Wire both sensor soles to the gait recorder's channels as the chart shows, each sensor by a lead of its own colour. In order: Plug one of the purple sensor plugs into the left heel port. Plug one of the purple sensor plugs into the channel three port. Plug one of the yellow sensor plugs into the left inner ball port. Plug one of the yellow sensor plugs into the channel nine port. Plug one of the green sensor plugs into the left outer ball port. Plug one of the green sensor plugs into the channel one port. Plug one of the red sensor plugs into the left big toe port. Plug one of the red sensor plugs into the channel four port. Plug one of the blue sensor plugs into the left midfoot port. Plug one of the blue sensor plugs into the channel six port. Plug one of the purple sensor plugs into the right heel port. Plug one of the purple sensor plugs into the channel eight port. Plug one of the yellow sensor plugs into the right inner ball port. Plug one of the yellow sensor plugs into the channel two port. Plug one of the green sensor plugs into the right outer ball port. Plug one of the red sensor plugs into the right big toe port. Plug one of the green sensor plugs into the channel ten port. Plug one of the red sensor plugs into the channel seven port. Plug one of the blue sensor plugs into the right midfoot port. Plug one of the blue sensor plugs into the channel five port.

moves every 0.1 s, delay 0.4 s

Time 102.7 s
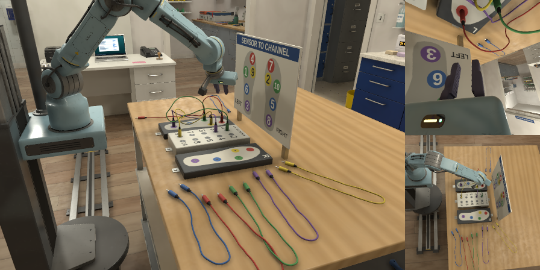C524 R515580539520585549407500537023e437496499

hold
R490500504496503501500
R478502509492507503500
R469502513490510505500
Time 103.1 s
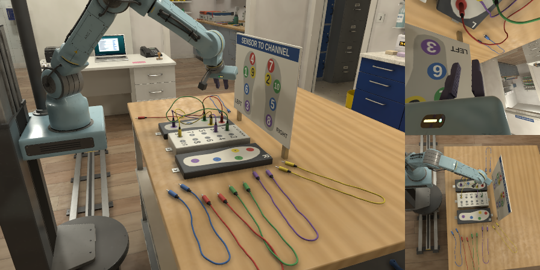C524 R515577539519585549407500537023e435494500

R467503512488511507500
R465502512488511507500
R464502513488512507500
R464502512488512508500
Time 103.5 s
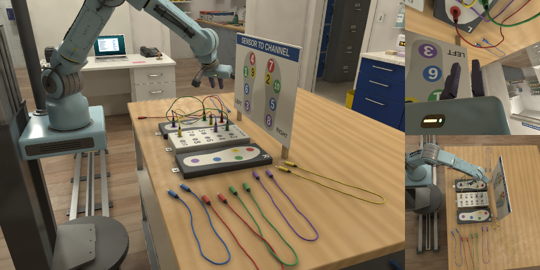C524 R508577541520589541410500543023e432490504

R464502513488512509500
R464502513489512510500
R463502514490512510500
R463502514490511510500
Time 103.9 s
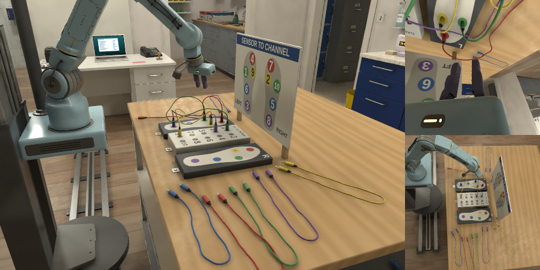C524 R493578546516596522419500559023e423481520

R463502514490511511500
R463503514491511511500
R463504514491512512500
R464508513492512512500
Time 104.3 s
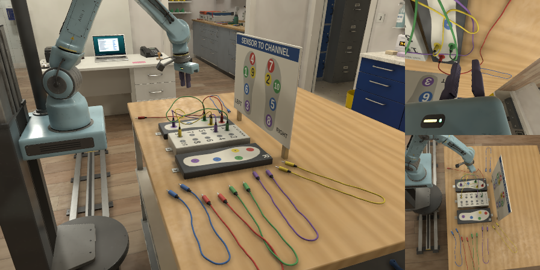C524 R477579552505600505431500573023e415477532

R466513513492511512500
R468519512493511513500
R472524511494512513500
R476528509495512513500
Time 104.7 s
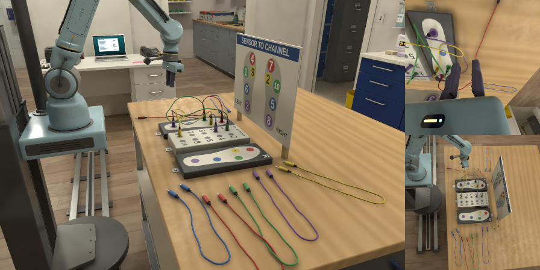C524 R461580558488599492445500584023e411475539

R478531509495512513500
R481532508496512513500
R482531507497511513500
R484528506497510512500
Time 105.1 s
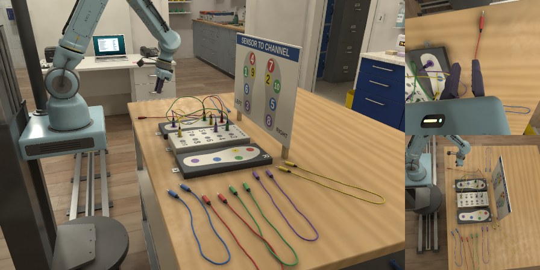C524 R448589563468594486461500592023e416479545

R488522505498508509500
R493513503499505505500
hold
hold
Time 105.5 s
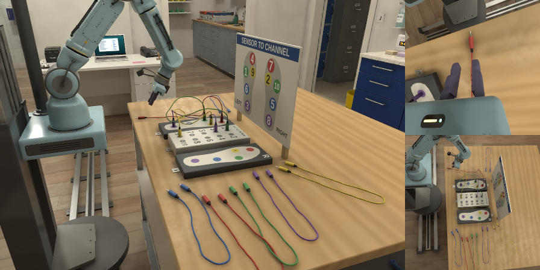C524 R440603566448585488477500597023e428488552

hold
hold
hold
R496504499499500507500
R491508498498501514500
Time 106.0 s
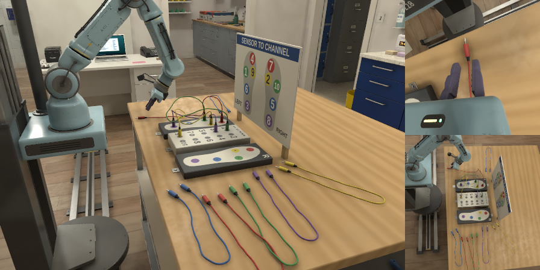C524 R437607567442581490484500599023e435494554

R490511497498501517500
R490510496498502516500
R491510497497502516500
R492510498498501515500
R493511498499501510500
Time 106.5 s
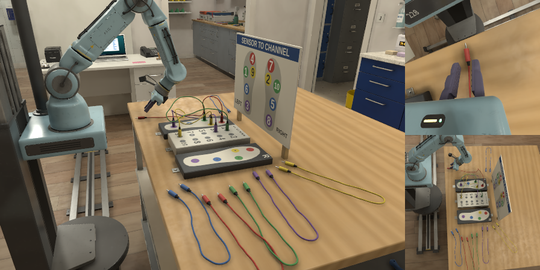C524 R435610567432573489484500599023e439498554

R495512498499500505500
R497510499
R499507500
R500503500
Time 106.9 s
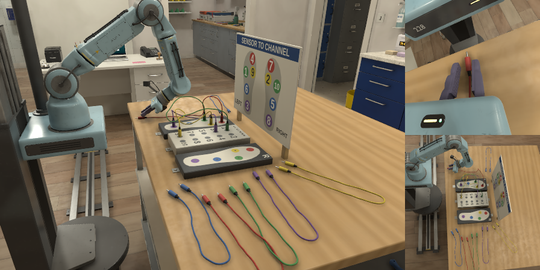C524 R431614565417555489487500599023e448509555

R500503500500500500490
R500503500500500500490
R500503500500500499490
R500503500500500499483
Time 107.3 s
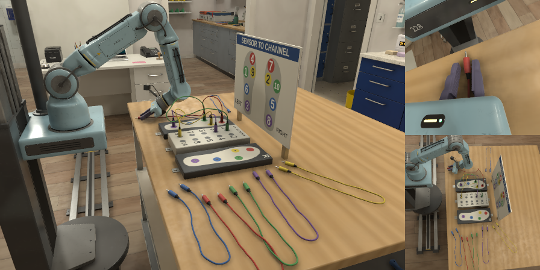C524 R430617565416553488486500599023e451514555

hold
hold
hold
hold
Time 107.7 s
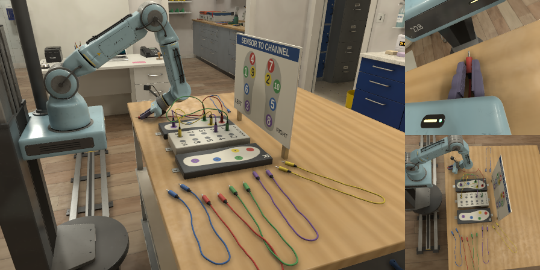C524 R430617565416552488487500599012e451514555

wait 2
R501492499501499496500
R503479497502497493500
R506465494502494489500
R510458492502492486500
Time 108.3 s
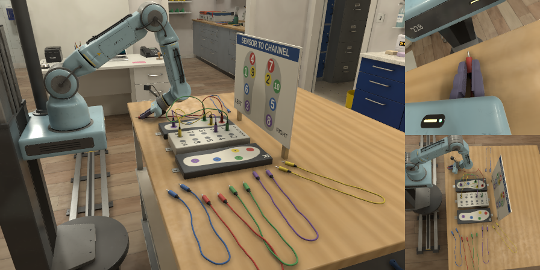C524 R430617565416552488487500599011e451514555

R512454491503492485500
R514452489504491484500
R518454486505491484500
R522458483505491485500
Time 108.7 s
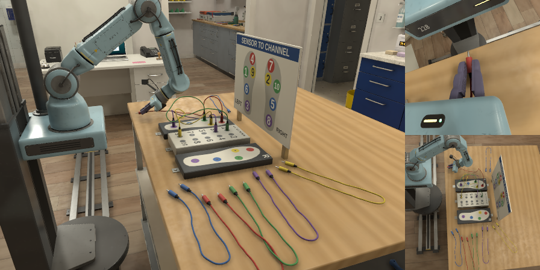C524 R431611564420558487483500599011e444503554

R530467476506491484500
R536477470506491484500
R540490466507491485500
R541498466507491485500
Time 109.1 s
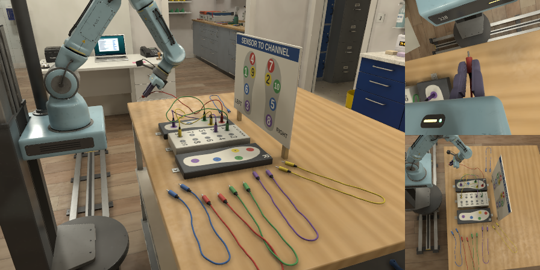C524 R438589559441578481469500595011e424484546

R543501465508491484500
R543501465508491484500
R543501464509491485500
R543502465510491485500
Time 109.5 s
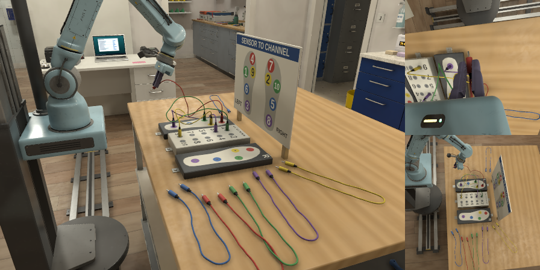C524 R452578547463591483457499590011e414477538

R542502466510491486500
R542501466511491486500
R543501465512491486500
R543501465512491486500
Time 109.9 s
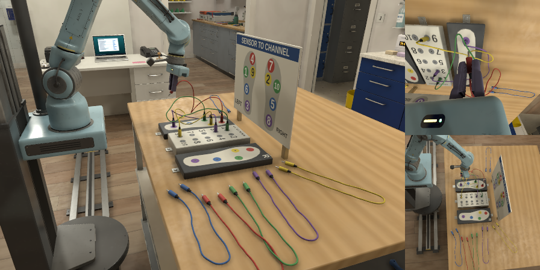C524 R469578533484598490446500584011e415476529

R543501466512491487500
R541504467513492488500
R537515471514492488500
R531526476514492488500
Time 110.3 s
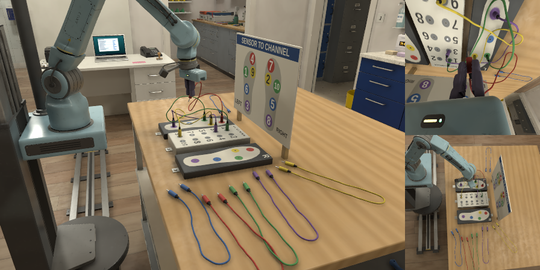C524 R489578517507600507433500574011e420479517

R520534486513494490500
R511536494511496492500
R504532500507499494500
R501527501504500497500
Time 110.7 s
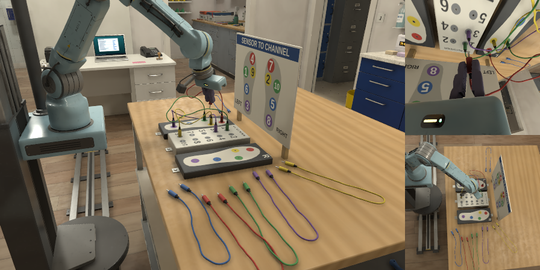C524 R506581503522594526424500565011e428489498

R499516502
hold
hold
hold
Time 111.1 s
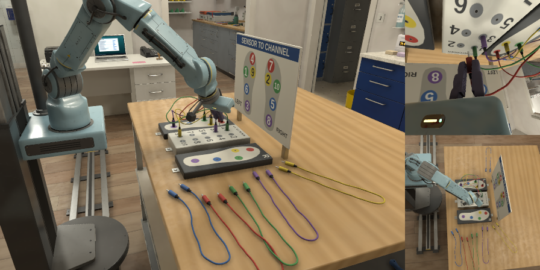C524 R512595498531586541420500559011e433501481

hold
hold
R501505499
R502511498
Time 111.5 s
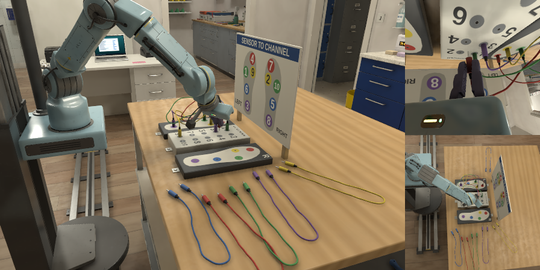C524 R512599499531585543420500559011e434504479

R502511499
R501509500
R500507500
R500508500
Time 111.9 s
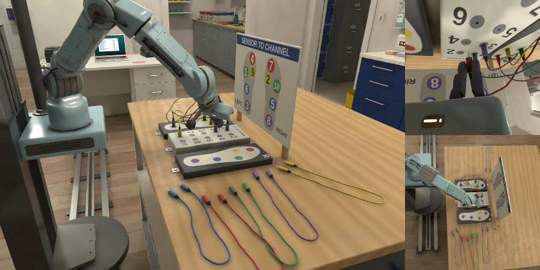C524 R512599499531585543420500559011e434504479

R499509500
R500512500
R501513500
R501511500
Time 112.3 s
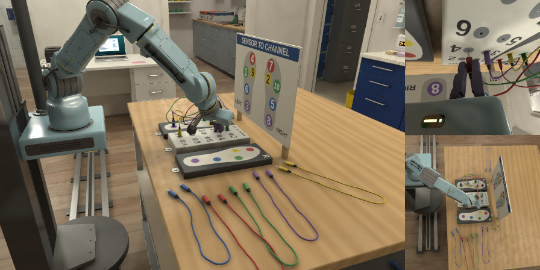C524 R513604498531585543420500559011e436507478

R501511500
R501506500
R501503500
R501499500
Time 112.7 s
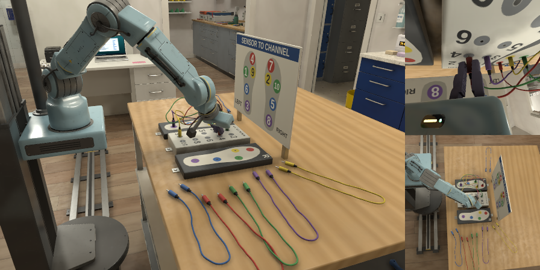C524 R513606498532585543419500559011e436509476

hold
hold
R501498500500500500512
hold
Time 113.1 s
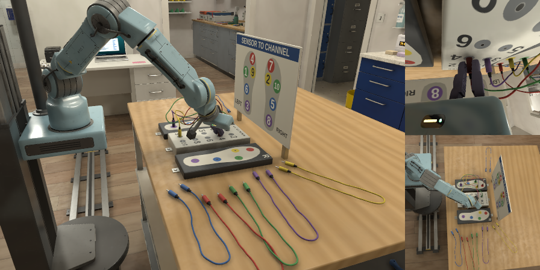C524 R513607498532585543419500559011e437510476

hold
hold
R500498499
R498491499
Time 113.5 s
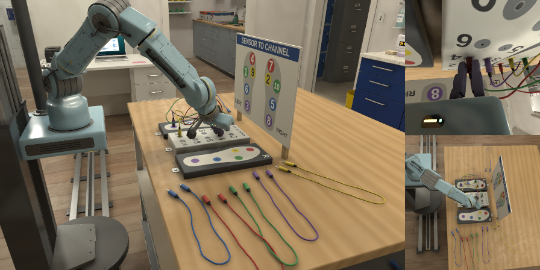C524 R513607498531585543419499559012e437509477

R496481499
R496470501
R499463501
R499457504499499501500
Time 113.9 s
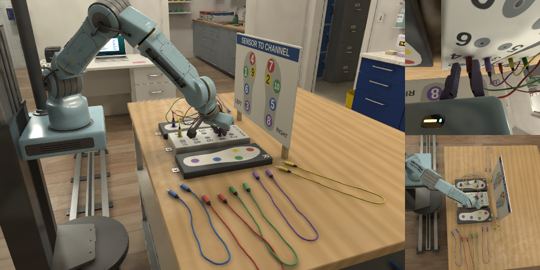C524 R513607499531585543419499559023e437509477

R498455509497497502500
R497466522493494505500
R495481534489491507500
R494493542487490508500
